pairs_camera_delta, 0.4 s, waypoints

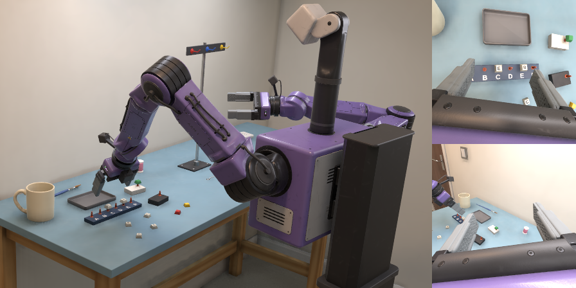R 49 -124 1966, -100 -1 0, 1 -58 82, 94. L -307 122 1798, -37 60 71, 76 -24 60, 94. Camera 768, 8 -95 -29

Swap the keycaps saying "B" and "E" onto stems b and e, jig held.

R: position x=-2 y=+2 z=-1 rotation rx=+0.1 ry=-0.2 rz=-0.4 | L: position x=+31 y=-28 z=+16 rotation rx=-6.6 ry=-3.3 rz=-0.2
